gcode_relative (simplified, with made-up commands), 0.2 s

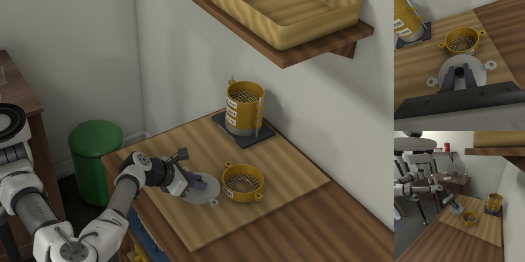R 697 67 80, 75 27 -61, 35 -94 1, 21. Camera 554 -934 1138, 10 75 -65, 99 -13 0

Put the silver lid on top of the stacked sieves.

G91 G1 X8.5 Y35.9 Z26.9 A0.0 B0.0 C0.0 S0.3
